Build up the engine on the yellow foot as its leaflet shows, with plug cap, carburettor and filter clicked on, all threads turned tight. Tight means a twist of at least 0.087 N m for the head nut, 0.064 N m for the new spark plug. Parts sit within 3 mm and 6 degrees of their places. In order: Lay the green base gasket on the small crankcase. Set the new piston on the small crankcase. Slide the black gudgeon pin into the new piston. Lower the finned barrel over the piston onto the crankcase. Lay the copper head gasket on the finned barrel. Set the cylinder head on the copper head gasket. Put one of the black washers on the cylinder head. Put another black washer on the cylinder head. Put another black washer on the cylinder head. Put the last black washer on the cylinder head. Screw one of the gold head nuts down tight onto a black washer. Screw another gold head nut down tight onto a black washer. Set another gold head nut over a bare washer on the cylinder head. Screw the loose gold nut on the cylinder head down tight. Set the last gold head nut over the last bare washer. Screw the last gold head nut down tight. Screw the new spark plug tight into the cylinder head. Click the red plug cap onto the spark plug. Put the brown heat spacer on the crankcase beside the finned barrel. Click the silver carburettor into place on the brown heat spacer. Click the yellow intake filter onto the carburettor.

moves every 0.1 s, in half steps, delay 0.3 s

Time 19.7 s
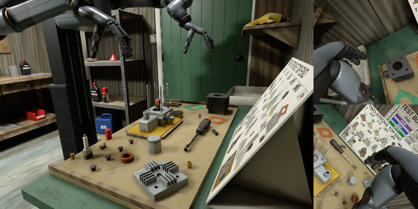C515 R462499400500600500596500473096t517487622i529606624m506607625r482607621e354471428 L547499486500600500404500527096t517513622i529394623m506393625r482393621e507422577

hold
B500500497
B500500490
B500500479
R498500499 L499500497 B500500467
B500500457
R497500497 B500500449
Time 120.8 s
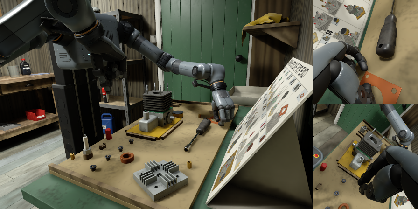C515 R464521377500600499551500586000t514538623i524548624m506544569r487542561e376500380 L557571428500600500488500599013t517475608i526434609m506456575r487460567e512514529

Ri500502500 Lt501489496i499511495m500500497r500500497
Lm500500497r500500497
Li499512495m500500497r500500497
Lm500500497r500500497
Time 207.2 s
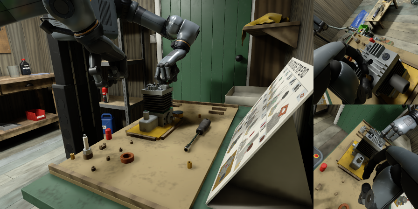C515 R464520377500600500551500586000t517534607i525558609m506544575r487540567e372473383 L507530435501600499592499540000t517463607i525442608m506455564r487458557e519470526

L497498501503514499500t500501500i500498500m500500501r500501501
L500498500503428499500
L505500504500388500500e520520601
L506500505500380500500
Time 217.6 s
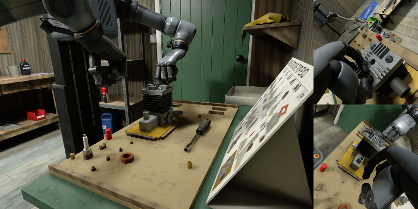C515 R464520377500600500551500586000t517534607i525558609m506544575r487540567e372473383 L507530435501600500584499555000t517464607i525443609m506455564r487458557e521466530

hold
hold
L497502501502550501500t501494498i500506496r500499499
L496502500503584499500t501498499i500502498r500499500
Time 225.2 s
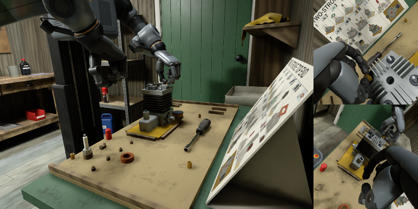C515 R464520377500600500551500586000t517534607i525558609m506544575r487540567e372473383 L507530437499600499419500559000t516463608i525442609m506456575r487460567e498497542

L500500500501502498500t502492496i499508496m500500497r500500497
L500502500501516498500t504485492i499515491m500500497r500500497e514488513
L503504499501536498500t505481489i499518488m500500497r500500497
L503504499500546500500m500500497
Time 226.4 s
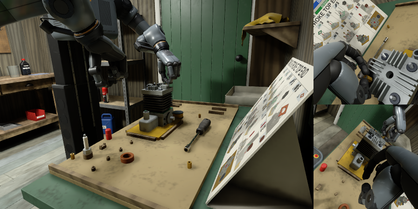C515 R464520377500600500551500586000t517534607i525558609m506544575r487540567e372473383 L508530436501600499455501589000t515464607i525443609m506456564r487458557e506488549

L501504498502550501500
L501504498500550500500
L499504497500550500500
L498504499500550500500
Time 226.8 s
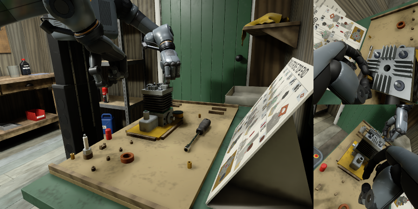C515 R464520377500600500551500586000t517534607i525558609m506544575r487540567e372473383 L508530436500600499485501599000t516464608i525443609m506455563r486458557e512481550

L498504499500550500500
L496504498500550500500
L496504498502550501500
L496504498502550501500
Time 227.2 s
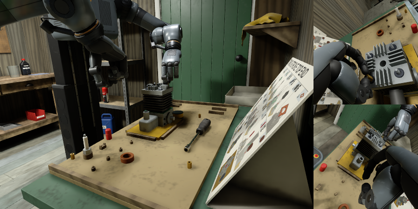C515 R464520377500600500551500586000t517534607i525558609m506544575r487540567e372473383 L508530436501600499522501598000t518464608i525443609m506455563r486458557e518472548

L496504500502550501500
L496502500500550500500
L496502500500550500500
L496502500500550500500
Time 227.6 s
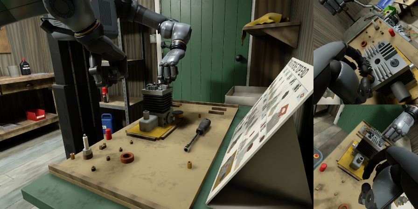C515 R464520377500600500551500586000t517534607i525558609m506544575r487540567e372473383 L508530435501600499555500583000t518463608i525443609m506455563r486458557e521466542

L496502500502550501500
L496504500502550501500
L495504502500550500500
L500500500500486500500
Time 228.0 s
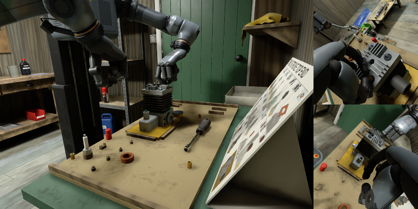C515 R464521377500600500551500586000t517534607i525558609m506544575r487540567e372473383 L507530435501600499581500558000t518463608i525443609m506455563r486458557e522465534

hold
hold
L500500500
hold
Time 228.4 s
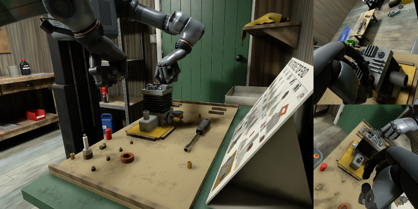C515 R464521376500600500551500586000t517534607i525558609m506544575r487540567e372473383 L507530435500600500591500542000t518463608i525443609m506455563r486458557e522466529

Lt503485492i499514491
Lt501497499i500503499
Lt500501500i500499500
Lt500502500i500498500
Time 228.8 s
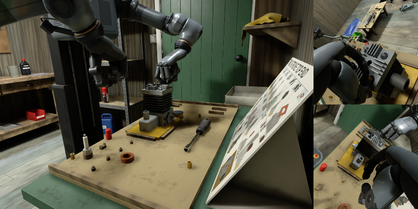C515 R464521377500600500551500586000t517534607i525558609m506544575r487540567e372473383 L507530435500600500588500548000t517463608i525443609m506455563r486458557e522466531

Lt500503500i500497500
Lt500503500i500497500
hold
Lm500501504r500501503
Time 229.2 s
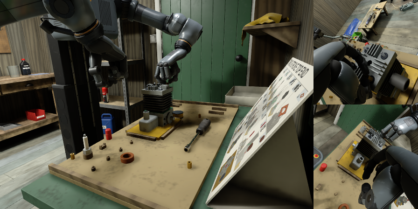C515 R464520377500600500551500586000t517534607i525558609m506544575r487540567e372473383 L507530435500600500588500548000t517464608i525441610m506455563r486458557e522466531

Lt500501500m500501507r500502506
Li500501499m500501507r500502506
Lm500500506r500501506
Lm500500505
hold
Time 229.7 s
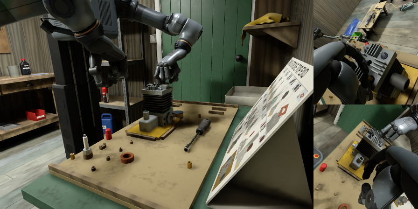C515 R464520377500600500551500586000t517534607i525558609m506544575r487540567e372473383 L507530435500600500588500548003t517467608i525439610m506456567r487459560e522466531

L502496501r500500501
L505488502500498500500
L516480507500492500500t500504500i500496500r500500501
L536476517500484500500
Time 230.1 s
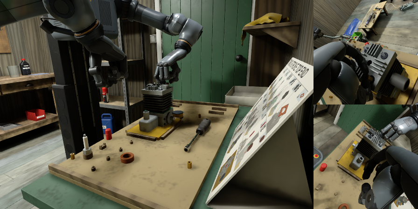C515 R464520377500600500551500586000t517534607i525558609m506544575r487540567e372473383 L507530435500600500588500548002t517467608i525440609m506457574r487460566e522466531

L557488524500474500500
L573520527500468500500
L578552527500464500500e496508529
L573578523500462500500e491518520
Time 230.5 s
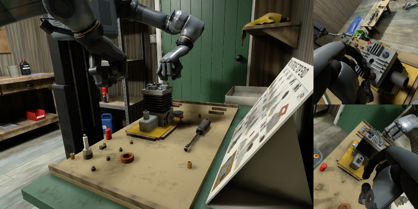C515 R464521377500600500551500586000t517534607i525558609m506544575r487540567e372473383 L511526437500600500584500553007t517470608i525437609m506456575r487460567e523464534

L564592518500462500500e488528512
L556598517501462498500
L553598520501464498500
L548596520499466497500
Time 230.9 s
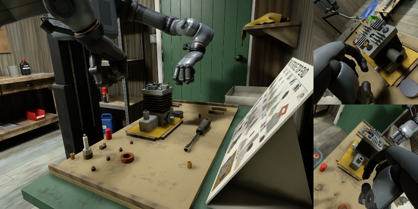C515 R464520377500600500551500586000t517534607i525558609m506544575r487540567e372473383 L527535442500600500568500573008t517471608i526436609m506456575r487460567e522466540

L540584518499470497500
L528560515499480497500
L517536510498490499500
L507516503498496499500
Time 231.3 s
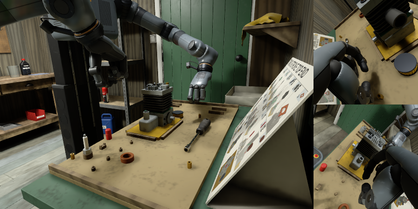C515 R464520377500600500551500586000t517534607i525558609m506544575r487540567e372473383 L540559446500600500543500590008t517471608i526436609m506456575r487460567e517476539

hold
hold
hold
L498510499500502500500
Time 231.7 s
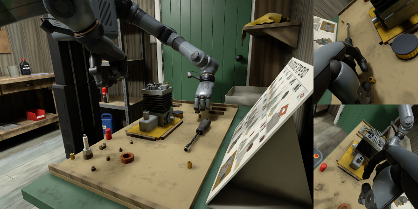C515 R464521377500600500551500586000t517534607i525558609m506544575r487540567e372473383 L543565448500600499537501593008t517471608i526436609m506456575r487460567e515478539

L498518499502504501500
L498522499
L500518500501502498500
hold
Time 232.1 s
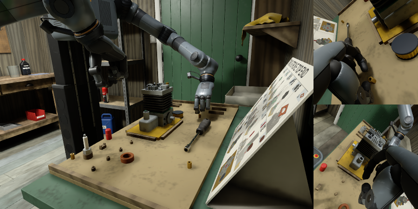C515 R464520377500600500551500586000t517534607i525558609m506544575r487540567e372473383 L543566448500600499537500593008t517471608i526436609m506456575r487460567e515478538

L502502501
L502500501
Lt501497500i500503500
Lt501495500i500505500
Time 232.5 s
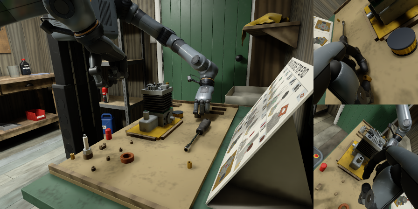C515 R464521377500600500551500586000t517534607i525558609m506544575r487540567e372473383 L542570448500600500539500592008t517471608i526436609m506456575r487460567e514480536

hold
Lt500497500i500505500
Li500505500
Lt500498500i500505500
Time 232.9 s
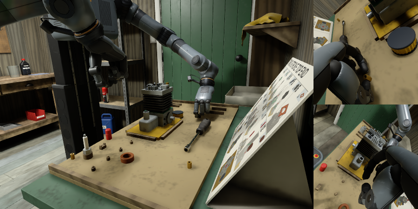C515 R464520377500600500551500586000t517534607i525558609m506544575r487540567e372473383 L543570448501600500539500592004t517469608i525439609m506456575r487460567e514480536

Lt500501499i500501499
Lt501498498i500502498m500500499r500500498
Lt501495497i500503497m500500497r500500497
Li500504498r500500497
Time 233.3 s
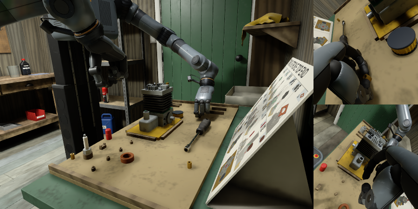C515 R464520377500600500551500586000t517534607i525558609m506544575r487540567e372473383 L543570448501600500539500592000t517466608i525444609m506456575r487460567e514480536

Lt501494498i500505498m500500497r500500497
Lm500500497r500500497
Lm500500497r500500497
Li500506497m500500497r500500497
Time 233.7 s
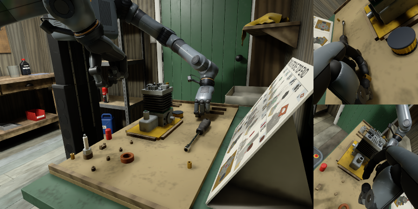C515 R464520377500600500551500586000t517534607i525558609m506544575r487540567e372473383 L543570448501600500539500592000t517466607i525444608m506456572r487460564e514480536

Lm500500497r500500497
L500498500
L498492499m500500497r500499498
L496480498500498500500
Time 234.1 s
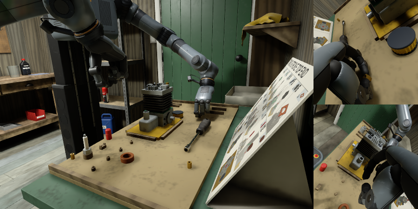C515 R464520377500600500551500586000t517534607i525558609m506544575r487540567e372473383 L543570448501600500539500592000t517465607i525444608m506456568r487460560e514480536

L487456490500492500500e515476525
L472434480500484500500m500499498r500499499
L455412468500470500500
L441400460499458502500
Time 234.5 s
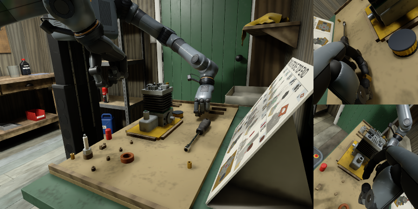C515 R464521377500600500551500586000t517534607i525558609m506544575r487540567e372473383 L542568448501600500538499592000t517466607i525444609m506456565r487459558e515479537

L432394451499452502500
L429398448500450500500
L424404441500448500500
L417416440500446500500
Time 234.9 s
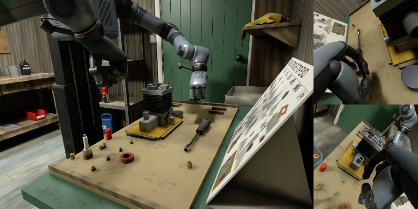C515 R464520377500600500551500586000t517534607i525558609m506544575r487540567e372473383 L532547440500600500514499599000t517466607i525444608m506455563r487458557e518471547

L410442446500448500500
L407466458500452500500
L424486474500462500500
L448500489500476500500
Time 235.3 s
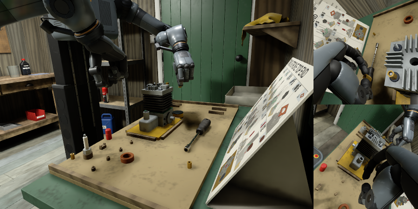C515 R464520377500600500551500586000t517534607i525558609m506544575r487540567e372473383 L517530430500600501481499598000t517466607i525444608m506455563r487458557e516477544

L473506496500488500500
L491504500
hold
hold
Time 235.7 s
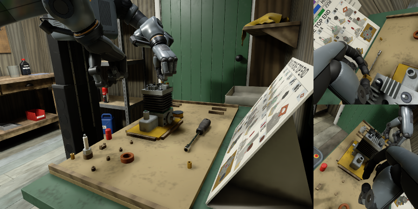C515 R464521377500600500551500586000t517534607i525558609m506544575r487540567e372473383 L502525424500600500455500589000t517466607i525444608m506455563r487458557e509486535

hold
L500504500495502498500
L501508503488502492500
L501510503
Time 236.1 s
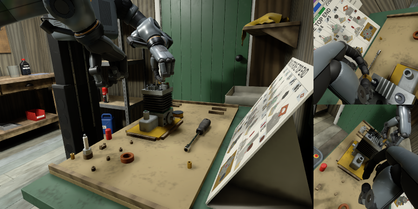C515 R464521377500600500551500586000t517534607i525558609m506544575r487540567e372473383 L500526424500600500453500588000t517466607i525444608m506455563r487458557e509487534

L501510503496500498500
L500512500
L500512500
L500512500
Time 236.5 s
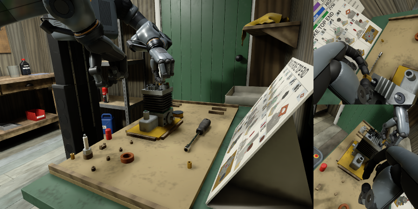C515 R464520377500600500551500586000t517534607i525558609m506544575r487540567e372473383 L501527424503600494454507588000t517466607i525444608m506455563r487458557e507488537

L500510500
L500506500
hold
hold
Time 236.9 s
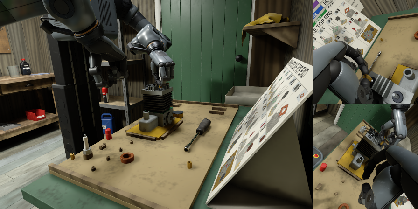C515 R464521377500600500551500586000t517534607i525558609m506544575r487540567e372473383 L501530424503600494454507588000t517466607i525444608m506455563r487458557e507489537

L498502499508546502500t501494498r500499500
L499500497514592504500t501493497i500507496
L501498498509604504500
L501498498504600502500
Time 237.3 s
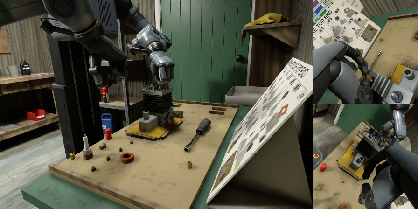C515 R464520377500600500551500586000t517534607i525558609m506544575r487540567e372473383 L500530423503600495457506590000t517465607i525444609m506455563r487458557e507489537

L501498498500598500500t501493498
L501500498500596500500
L501500498500596500500
L498498499501600503500
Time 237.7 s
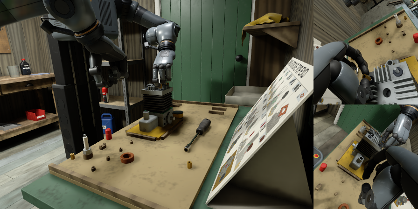C515 R464521377500600500551500586000t517534607i525558609m506544575r487540567e372473383 L500530423501600500530499595000t517465607i525444609m506455563r486457557e519472534

L498498499501606503500
L496498498501612503500
L496498500500612500500t501496498i499506497
L496500500500612500500t500499499i500501499
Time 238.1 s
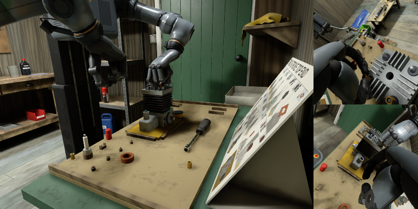C515 R464520377500600500551500586000t517534607i525558609m506544575r487540567e372473383 L499530423501600500591499542000t517465607i525444609m506455563r486457557e520463516

L497500501502584501500t500501500i500499500
L500498500503500499500t500501500i500498500e499494497
L503498499501422498500t500502500i500498500e538504570
L506498505501388498500i500498500
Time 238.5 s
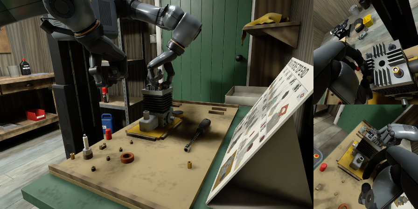C515 R464521377500600500551500586000t517534607i525558609m506544575r487540567e372473383 L499530423499600499595500469000t517466608i525443609m506455563r486457557e511461496

L508498506500382500500
L505498504497388501500t500499500e533502605
L502500501498396499500t500499500
L500502500500402500500e506518578
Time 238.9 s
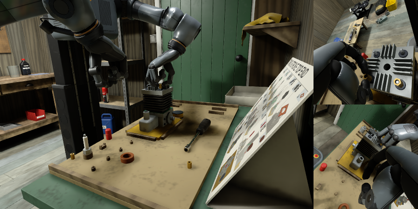C515 R464520377500600500551500586000t517534607i525558609m506544575r487540567e372473383 L500530423501600501596499527003t517467608i525441609m506455563r486457557e518462508

L499500502497406501500e490546570
L500500504497406501500m500500501r500500501
L500500504497402501500t500501500
L499500502498396499500i500499500
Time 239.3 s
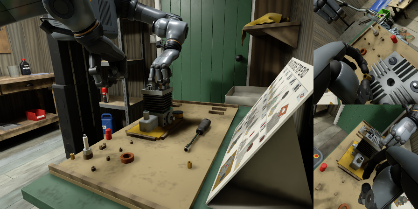C515 R464521377500600500551500586000t517534607i525558609m506544575r487540567e372473383 L500530423501600502552498586002t517467607i525440609m506455563r486457557e522464527

L499500502499388497500
L499500502499382497500t501498500i500502500m500501511r500503509
L498500504499380497500t501495500i500505500
L497500503499380497500
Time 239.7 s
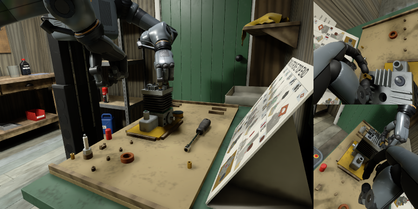C515 R464520377500600500551500586000t517534607i525558609m506544575r487540567e372473383 L501530424499600501480499598003t517467607i525440609m506455564r486457557e516477536

L497500503500378496500t501500500i500501499
L496500500502390496500t502497498i500503497m500500499r500499500
L496500498501468498500t502494497i500505497m500500497r500500497e478506470
L502500496501558498500t502493497i500506497
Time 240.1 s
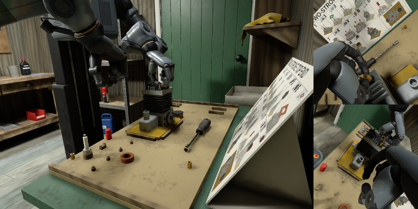C515 R464520377500600500551500586000t517534607i525558609m506544575r487540567e372473383 L500530425499600500412499548000t516465608i525443610m506456575r487460566e501494527

L506500501501608498500t501495498i500505498m500500497r500500497e575462581
L506498501500618500500t501493497i499506497m500500497r500500497
L504500500499620502500m500500497r500500497e572436568
L502500496499620502500m500500497r500500497
